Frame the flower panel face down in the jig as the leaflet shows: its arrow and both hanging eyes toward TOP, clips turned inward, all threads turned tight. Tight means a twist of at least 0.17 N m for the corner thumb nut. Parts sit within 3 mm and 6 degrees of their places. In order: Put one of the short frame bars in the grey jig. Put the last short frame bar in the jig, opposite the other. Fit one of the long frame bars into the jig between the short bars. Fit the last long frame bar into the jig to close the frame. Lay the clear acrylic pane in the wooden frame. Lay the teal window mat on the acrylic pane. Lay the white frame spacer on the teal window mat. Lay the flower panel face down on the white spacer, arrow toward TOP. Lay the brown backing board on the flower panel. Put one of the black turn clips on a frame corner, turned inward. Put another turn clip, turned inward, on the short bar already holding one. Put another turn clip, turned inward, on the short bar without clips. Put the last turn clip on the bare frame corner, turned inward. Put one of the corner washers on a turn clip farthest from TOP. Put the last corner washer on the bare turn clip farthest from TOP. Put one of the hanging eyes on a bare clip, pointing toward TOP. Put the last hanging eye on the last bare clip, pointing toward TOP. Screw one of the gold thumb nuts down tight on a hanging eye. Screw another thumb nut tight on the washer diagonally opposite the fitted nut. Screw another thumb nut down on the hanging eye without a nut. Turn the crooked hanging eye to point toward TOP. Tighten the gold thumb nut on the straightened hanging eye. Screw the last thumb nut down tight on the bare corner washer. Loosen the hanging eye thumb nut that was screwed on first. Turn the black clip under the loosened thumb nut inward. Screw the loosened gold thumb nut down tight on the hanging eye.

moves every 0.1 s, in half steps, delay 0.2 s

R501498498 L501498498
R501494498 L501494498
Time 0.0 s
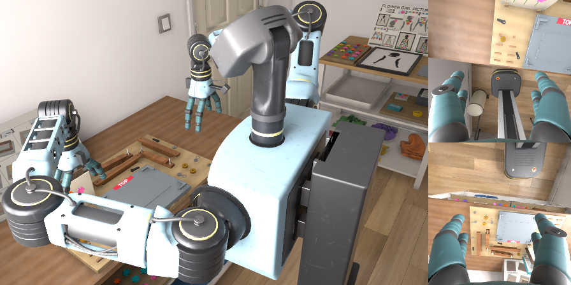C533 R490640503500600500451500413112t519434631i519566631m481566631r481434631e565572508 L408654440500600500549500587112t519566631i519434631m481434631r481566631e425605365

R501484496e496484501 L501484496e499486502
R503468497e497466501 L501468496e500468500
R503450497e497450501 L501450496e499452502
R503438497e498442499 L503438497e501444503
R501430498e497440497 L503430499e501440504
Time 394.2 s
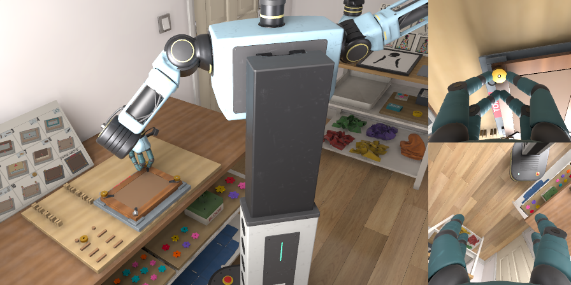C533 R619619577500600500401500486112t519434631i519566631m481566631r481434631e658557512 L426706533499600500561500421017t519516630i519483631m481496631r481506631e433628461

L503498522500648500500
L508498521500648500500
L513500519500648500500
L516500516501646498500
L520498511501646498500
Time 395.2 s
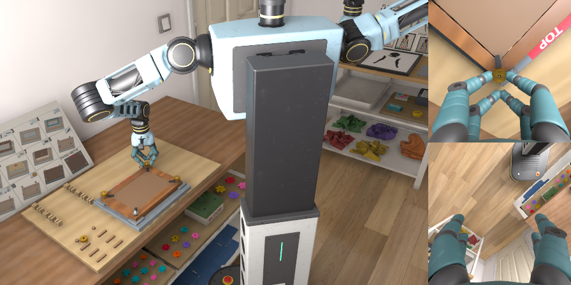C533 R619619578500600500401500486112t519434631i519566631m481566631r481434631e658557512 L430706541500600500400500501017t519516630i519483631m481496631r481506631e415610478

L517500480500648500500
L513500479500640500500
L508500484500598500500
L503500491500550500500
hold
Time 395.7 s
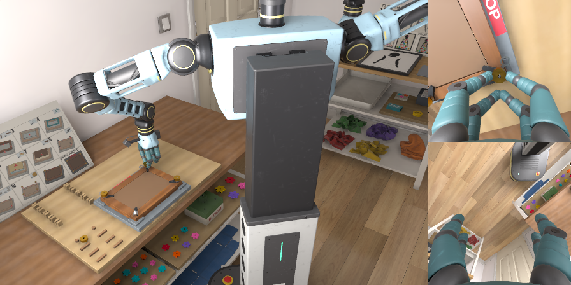C533 R619619578500600500401500486112t519434631i519566631m481566631r481434631e658557512 L434706538500600500457500590017t519516630i519483631m481496631r481506631e413605481

hold
L499500497
Lt500488495i500520491m500519489r500482490
L499500497500496500500t500496499i500507498m500507497r500494497
L498500499500488500500t500501500i500499500m500499500r500501500
L496498505500456500500t500503500i500497500m500497500r500503500
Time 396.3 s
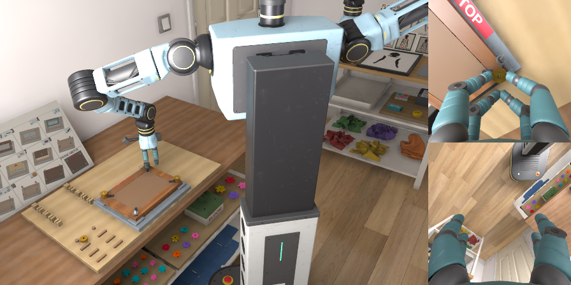C533 R619619578500600500401500486112t519434631i519566631m481566631r481434631e658557512 L435706537500600500477500597017t519516630i519483631m481496631r481507631e413604481

L495500509501420498500t500505500i500495500m500495500r500504500e507518492
L492500512501392498500t500509500i500491500m500483500r500513500e508524488
L487500513500378500500i500493500m500484500r500513500
L484498511500374500500t500501500i500499500
L482496509500374500500t500496501i500505500m500506500r500495500
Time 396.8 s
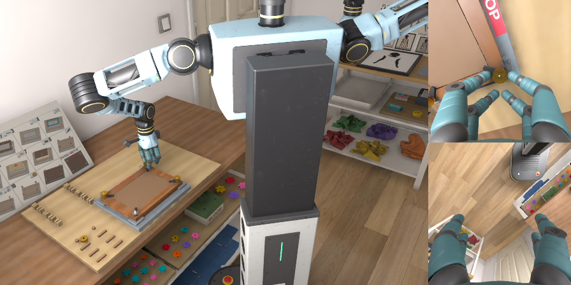C533 R619619578500600500401500486112t519434631i519566631m481566631r481434631e658557512 L434707539500600500434500575033t519524631i519475631m481486632r481515631e414608479

L482498504500374500500t500496500m500506500r500495500
L480498502499374502500t500495500i500505500m500506500r500495500e510518482
L480500496499374502500t500494500i500505500m500506500r500495500e513520479
L482498492500374500500i500505500m500506500r500495500e515520475
L483500488502374501500t500495500i500505500m500506500r500495500
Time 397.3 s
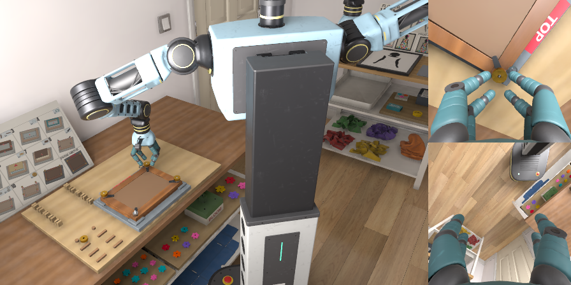C533 R619619578500600500401500486112t519434631i519566631m481566631r481434631e658557512 L430706540500600500400500499027t519522631i519479631m481485632r481516631e415610478

L485500487500382500500t500500499i500501500m500506500r500495500
L489500490499416502500t500500499m500506499r500495500
Lr500495500
Lt500499500i500503499m500502499r500499499
Lt500492497i500514495m500511494r500489494
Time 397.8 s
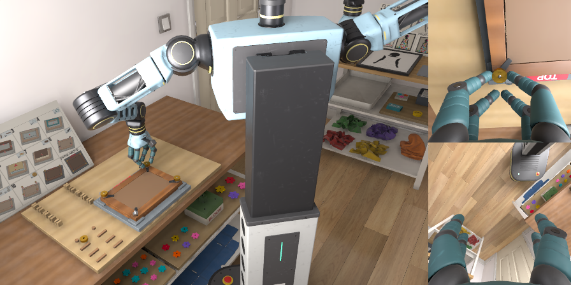C533 R619619577500600500401500486112t519434631i519566631m481566631r481434631e658557512 L426706539500600500438500422022t519519631i519481632m481493631r481509631e418614472

Lt500485494i500524489m500521487r500480488
L501498498t500481492i500530485m500527483r500474484
hold
L503498499500514500500m500525484
L506498502500536500500t500483493
L507498504501558498500
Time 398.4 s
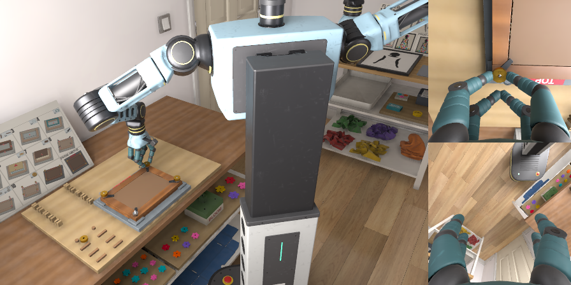C533 R619619578500600500401500486112t519434631i519566631m481566631r481434631e658557512 L426706539500600500442499418017t519516630i519483631m481497630r481507630e419615472

L509498505501570498500
L511498506500572500500
L511498504500574500500
L509498503500564500500
L508498501500548500500
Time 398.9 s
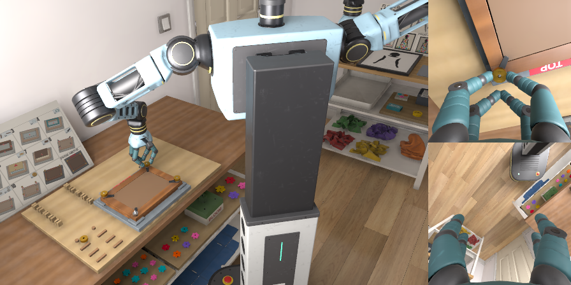C533 R619619578500600500401500486112t519434631i519566631m481566631r481434631e658557512 L428706540500600500413500451017t519516630i519483631m481497630r481507630e417612475

L506498500500534500500
L504498499500528500500
L504498499500526500500
L504498499500524500500
L505498497500524500500
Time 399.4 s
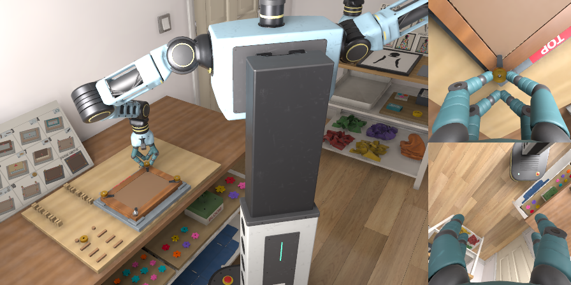C533 R619619578500600500401500486112t519434631i519566631m481566631r481434631e658557512 L429706541500600500402500480017t519516630i519483631m481497630r481507630e416611477

L505498497500524500500
L505498497500524500500
L505498497500524500500
L503498497500526500500
L503498497500526500500
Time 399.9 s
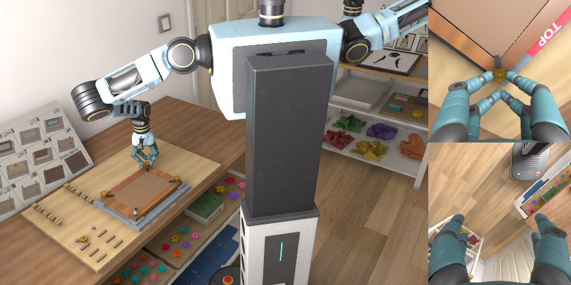C533 R619619578500600500401500486112t519434631i519566631m481566631r481434631e658557512 L430706541500600500400500498017t519516630i519483631m481497630r481507630e415610478

L505498497500532500500
L508498496500544500500
L508498496500548500500
L506498496500540500500
L505498497500528500500
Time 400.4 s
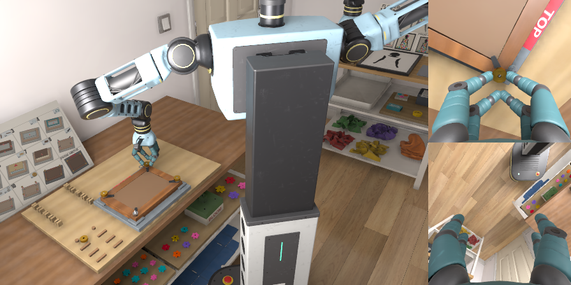C533 R619619578500600500401500486112t519434631i519566631m481566631r481434631e658557512 L431706541500600500402500521017t519516630i519483631m481497630r481507630e415609479

L503498497500522500500
L499498497500492500500
L498498499
hold
hold
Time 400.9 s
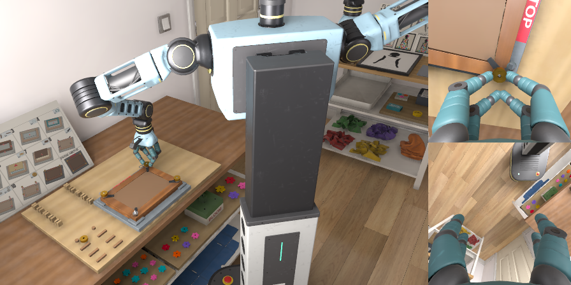C533 R619619578500600500401500486112t519434631i519566631m481566631r481434631e658557512 L432706540500600500408500540017t519516630i519483631m481497630r481507630e414609479

hold
L503498497500512500500
L506498496500532500500
L506498496500540500500
hold
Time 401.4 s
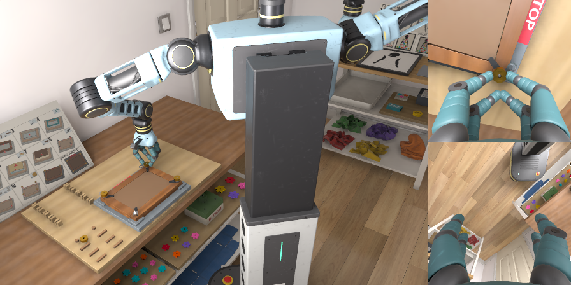C533 R619619578500600500401500486112t519434631i519566631m481566631r481434631e658557512 L432706540500600500408500540017t519516630i519483631m481497630r481507630e414609479

L503498497500514500500
hold
Li501529486
Li501529486
Li501529486
